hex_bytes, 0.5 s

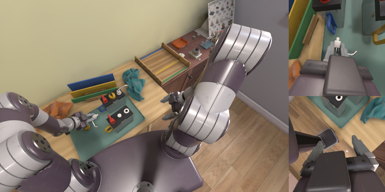R 109 619 296, -57 82 -1, -1 0 100, 94. L -329 752 306, 37 75 55, 52 32 -79, 21. Base. Camera 1749, 0 85 53, 100 0 0

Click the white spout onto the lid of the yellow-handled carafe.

80080080080080080000091A80C6F27CD95BC6DFEB800800800
